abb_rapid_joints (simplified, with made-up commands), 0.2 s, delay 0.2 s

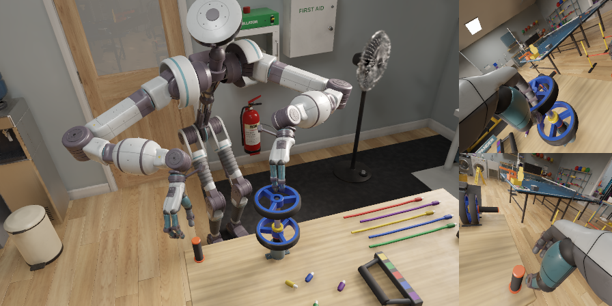R joints 25 76 -13 131 24 -84 112, 594 -479 916, 32 6 -94, 48 -87 11, 51, tips 21 22 153, 30 94 154, 5 94 154. L joints 102 28 -78 108 44 -55 41, 735 -158 1040, 24 -20 -95, -66 68 -32, 10, tips 21 -43 152, 29 -72 154, 5 -74 154. Torso joints 450. Base. Camera 1427 -756 1774, -72 43 -54, 55 83 -8
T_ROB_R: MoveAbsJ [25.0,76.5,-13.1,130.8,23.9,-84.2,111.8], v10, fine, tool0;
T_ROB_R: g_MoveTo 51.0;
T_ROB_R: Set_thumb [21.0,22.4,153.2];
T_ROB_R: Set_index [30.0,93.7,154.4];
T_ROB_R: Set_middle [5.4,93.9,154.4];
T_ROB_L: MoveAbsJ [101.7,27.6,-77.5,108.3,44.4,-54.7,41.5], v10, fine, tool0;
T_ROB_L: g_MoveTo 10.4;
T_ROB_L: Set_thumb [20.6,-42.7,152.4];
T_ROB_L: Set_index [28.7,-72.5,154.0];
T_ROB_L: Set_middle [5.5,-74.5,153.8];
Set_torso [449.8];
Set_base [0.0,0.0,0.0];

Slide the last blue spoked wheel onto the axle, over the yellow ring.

T_ROB_R: MoveAbsJ [25.0,76.4,-13.2,130.8,23.8,-84.2,111.8], v10, fine, tool0;
T_ROB_R: g_MoveTo 51.3;
T_ROB_R: Set_thumb [21.1,22.1,153.2];
T_ROB_R: Set_index [30.0,93.8,154.3];
T_ROB_R: Set_middle [5.5,94.0,154.4];
T_ROB_L: MoveAbsJ [96.7,27.7,-79.5,107.2,38.1,-51.1,42.5], v200, fine, tool0;
T_ROB_L: g_MoveTo 0.0;
T_ROB_L: Set_thumb [23.0,-73.2,140.1];
T_ROB_L: Set_index [29.0,-50.2,144.3];
T_ROB_L: Set_middle [6.1,-63.6,148.9];
Set_base [0.1,0.1,0.0];
